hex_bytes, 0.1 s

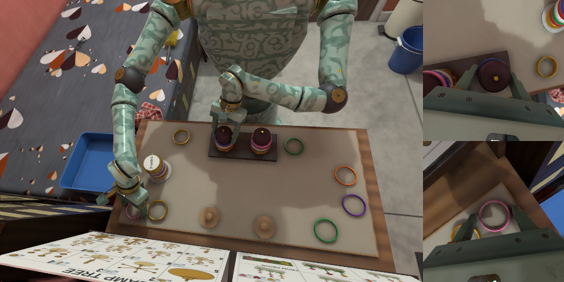R -364 760 157, -21 91 -36, -86 0 51, 78. L -42 699 390, -22 91 -36, -86 0 51, 67. Base. Camera 785, -11 88 47, 99 12 0

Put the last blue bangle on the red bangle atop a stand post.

8008008008008008004B07FD8008048008008006E3800800800
